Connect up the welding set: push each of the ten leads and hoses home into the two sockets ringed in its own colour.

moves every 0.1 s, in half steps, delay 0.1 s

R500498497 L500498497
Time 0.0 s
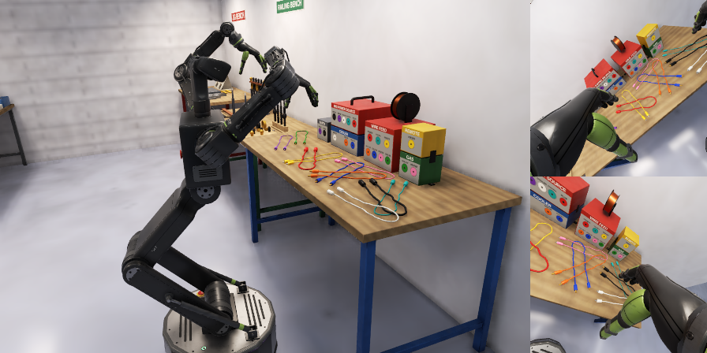C520 R534571647499600500598501517096t515488623i521606624m504606625r487607622l472604602e512539568 L485543727500600499401500483096t515512623i521394624m504394625r487393622l472396602e405543726

Lm500502500
Li498500500m500519499r500511501l500502501
Li496500500m500544485r500542494l502524507
Li495500500m501555462r502563467l506554496
Lm502541456r503551448l507561468
Li498500500m502517469r502523457l505538455
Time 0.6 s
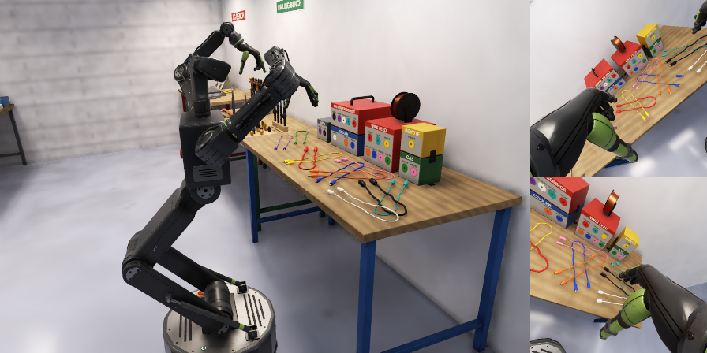C520 R534571647499600500598501517096t515488623i521606624m504606625r487607622l472604602e512539568 L485543727500600499401500483076t515512623i517395624m505448599r488450602l476438605e405543726

Ll501511465
Lm500501494l500500486
Lm500500496r500500498l500499494
Rm500498500 Lr500500498
Ri498500500m500481499r500489501l500498501 Lr500500498
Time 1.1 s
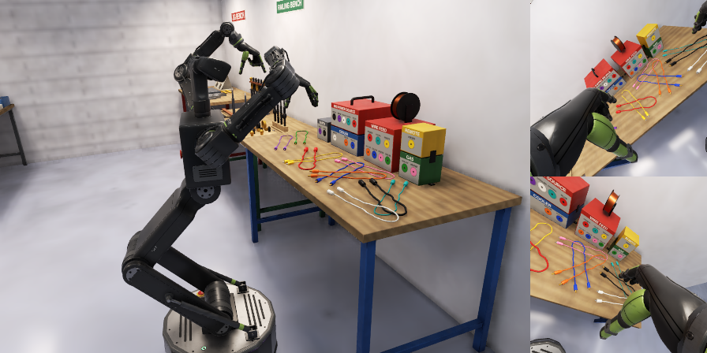C520 R534571647499600500598501517096t515488623i521606624m504606625r487607622l472604602e512539568 L485543727500600499401500483072t515512623i515395624m506456575r490461570l478461561e405543726

Ri496500500m500456485r500458494l502476507 Lr500500498
Ri495500500m502445462r502437467l506446496
Rm502459456r503450448l507439468 Lr500500498
Ri498500500m502483469r502477457l505462455 Lr500499499
Rl501489465 Lr500499499
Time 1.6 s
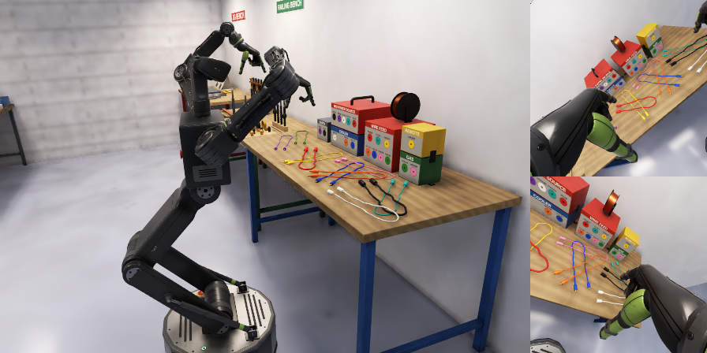C520 R534571647499600500598501517072t515488623i516604624m506545585r490540581l478541586e512539568 L485543727500600499401500483072t515512623i515394624m506456575r490461567l478461560e405543726

Rm500499494l500500486
Rt500501500i500499500m500500496r500501495l500501494 Lt500499500i500501500
Rt500512501i500489501m500500497 Lt500488501i500511501
Rt500514501i500488501 Lt500488501i500512501
Rt500515501i500485501 Lt500485501i500515501
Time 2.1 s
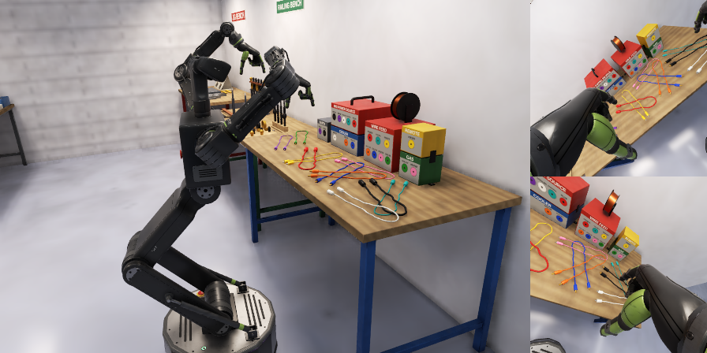C520 R534571647499600500598501517061t515495624i516598625m506544575r490540567l478539560e512539568 L485543727500600499401500483062t515505624i515402625m506456575r490460566l478461560e405543726

Rt500513500i500486500 Lt500487500i500514500
Rt500513500i500487500 Lt500487500i500513500
Rt500513500i500488500 Lt500487500i500512500
Rt500512500i500488500 Lt500488500i500512500
Rt500509500i500495500 Lt500490500i500505500
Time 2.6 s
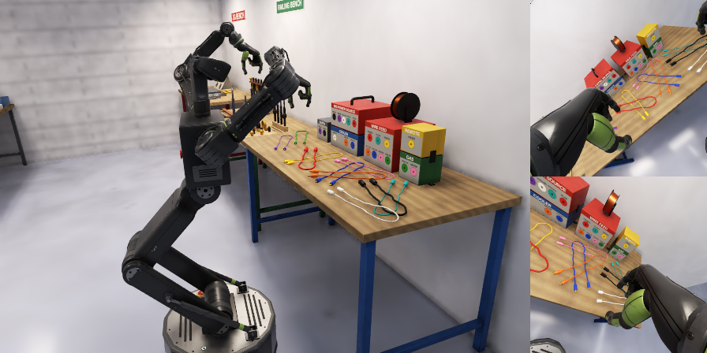C520 R534571647499600500598501517030t515516624i516577625m506544575r490540566l478539560e512539568 L485543727500600499401500483031t515485624i516423625m506456575r490460566l478461560e405543726

Rt500502500i500495500 Lt500497500i500504500
Rt500502500i499497500 Lt500498500i500503500
Rt500504499i500494499m500500499l501500499 Lt500497499i500505499m500500499l501500499
Rt501521494i502479494m500500497r500500497l501500497 Lt501478494i502521494m500500497r500500497l501500498
Rt501508499i501492499m500500499r500500499l500500499 Lt500491498i500508498m500500499r500500499l500500499
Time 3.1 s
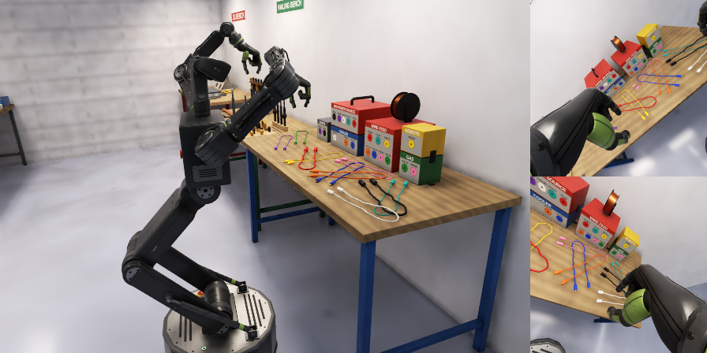C520 R534571647499600500598501517017t515524624i515568625m506544574r490540566l479539560e512539568 L485543727500600499401500483018t515477624i516431625m506456574r490460566l479461560e405543726

Rt500496501i499506501m500500501l500500501 Lt502481495i502518495m500500498r500500497l500500498
Rt499489503i498513503r500500502 Lt499512503i498488503m500500502r500500501l500500501
Rr500500501
Li498485504r500500502
hold
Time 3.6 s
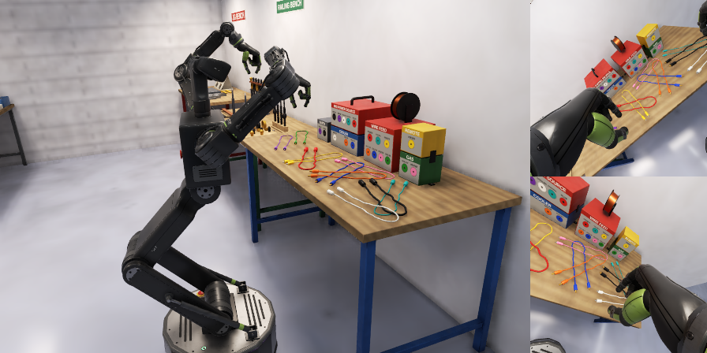C520 R534571647499600500598501517018t515524624i515570625m506544574r490540566l479539560e512539568 L485543727500600499401500483015t515474624i515433625m506456574r490460565l479461559e405543726

hold
hold
hold
R501498496 L499496494
hold
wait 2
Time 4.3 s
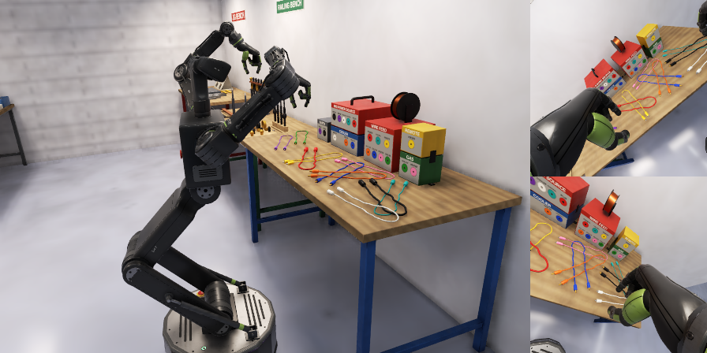C520 R534571647499600500599501517019t515523624i515570625m506544574r490540566l479539560e512539568 L485542726500600499401500483020t515477624i515430626m506456574r490460566l479461560e405543726

hold
R500494497 L501494498
R500482497e499484502 L501482498e500484500
R500466497e499466502 L500466497e499468502
R500452497e499456502 L500452497e500458500
R500450497e498456503 L500448497e503454500
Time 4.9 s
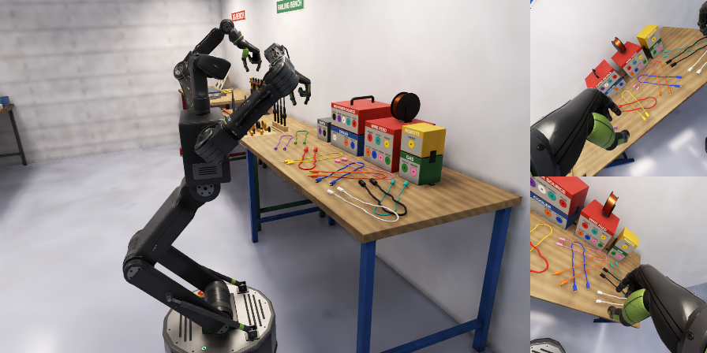C520 R534567647500600500598500517019t515523624i515570625m506544574r490540566l479539560e512535568 L485538726500600499401500483020t515477624i515430626m506456574r490460566l479461560e405539725

R500450497e498456503 L501450496e503456500
R500454497e498458503 L500452497e500458500
R498458499e500460503 L500458497e500460500
R498460499e500460503 L500460497e499462502
R500458497e500460503 L498458496e499462502
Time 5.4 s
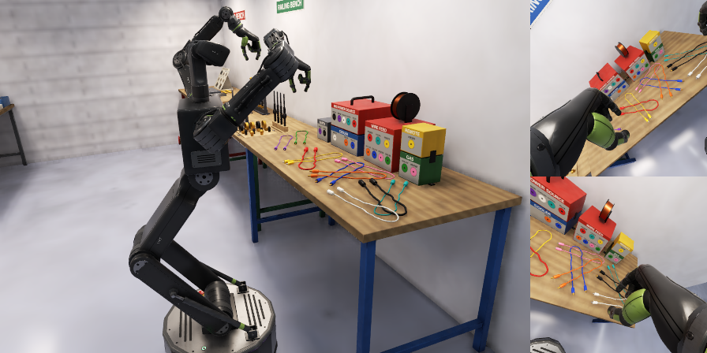C520 R534554647499600500598501517019t515523624i515570625m506544574r490540566l479539560e512524568 L486526726500600499401500483020t515477624i515430626m506456574r490460566l479461560e405526725

R498458496e500460500 L498458496e499462502
R498464496e502460501 L498462496e498464503
R498476496e503466500 L500474497e497474508
R500490497
hold
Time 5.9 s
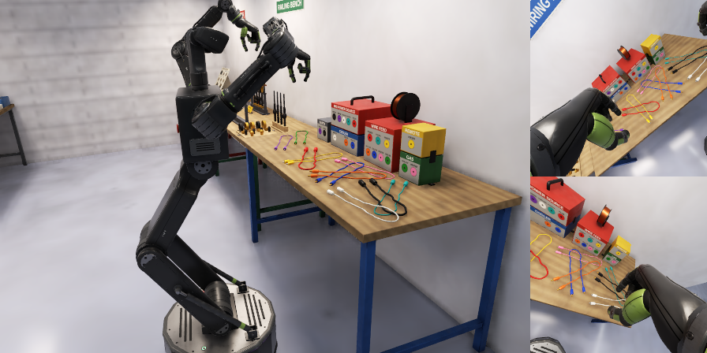C520 R534545647499600500598501517019t515523624i515570625m506544574r490540566l479539560e512513568 L486516726500600499401500483020t515477624i515430626m506456574r490460566l479461560e405517725

hold
hold
hold
hold
B501504501
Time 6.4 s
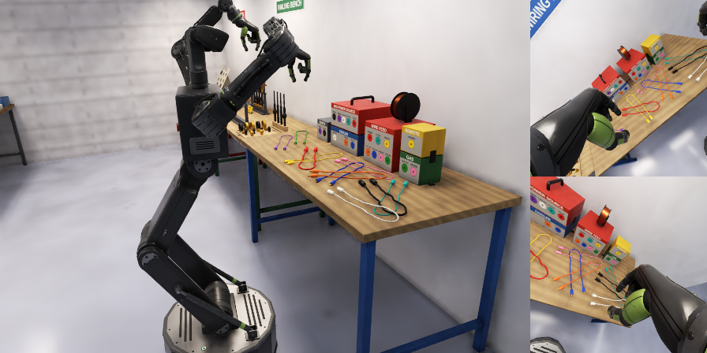C520 R534545647499600500598501517019t515523624i515570625m506544574r490540566l479539560e512513568 L486516726500600499401500483020t515477624i515430626m506456574r490460566l479461560e405516726

B504509502
B506516503
B508521503
B510527504
B512532505
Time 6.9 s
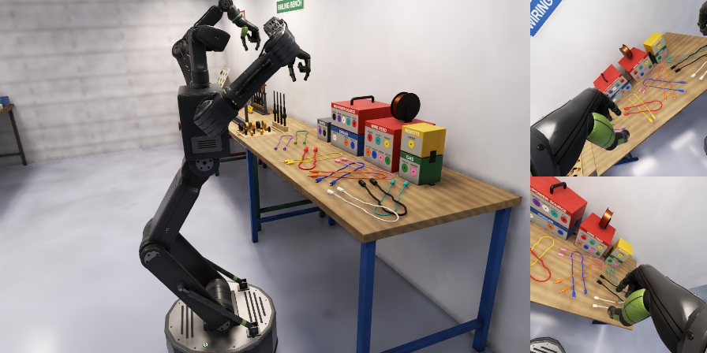C520 R535545653500600500598500518019t515523624i515570625m506544574r490540566l479539560e513513575 L486516732500600499402500482020t515477624i515430626m506456574r490460566l479461560e405517732

B513537507
B515541507
B517545508
B518548508
B519551509
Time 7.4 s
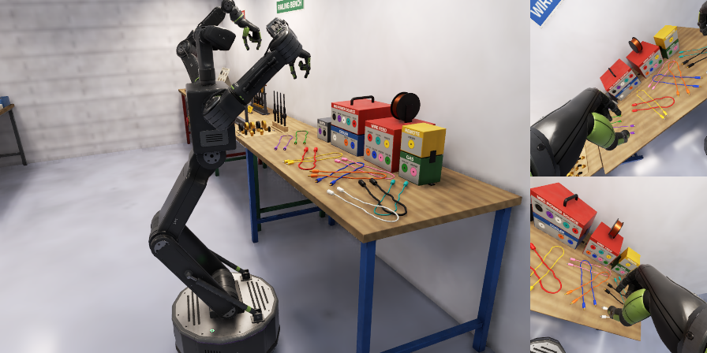C520 R538545678500600500598500520019t515523624i515570625m506544574r490540566l479539560e518513599 L487516756500600499402500480020t515477624i515430626m506456574r490460566l479461560e406517753

B520554510
B520557510
B521558510
B521558510
B521558510
